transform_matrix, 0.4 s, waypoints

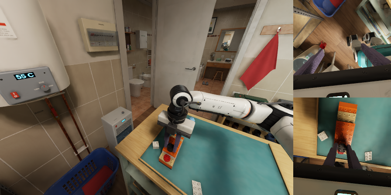R 387 -229 92, 0 0 -100, -81 -59 0, 30. L 232 293 324, 0 0 -100, 0 -100 0, 128. Base. Head -20 29. Camera 156 -31 500, 83 -29 -48, -34 -94 0
right matrix: 0.591 -0.807 0.003 0.387 -0.807 -0.591 -0.001 -0.229 0.003 -0.002 -1.000 0.092; gripper: 0.030
left matrix: 1.000 0.000 0.001 0.232 0.000 -1.000 0.000 0.293 0.001 0.000 -1.000 0.324; gripper: 0.128
base: 0.000 0.000 0.000
head: -0.342 0.499

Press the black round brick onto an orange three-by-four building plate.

right matrix: 0.591 -0.806 0.004 0.386 -0.806 -0.591 -0.001 -0.230 0.003 -0.003 -1.000 0.084; gripper: 0.017
head: -0.340 0.499
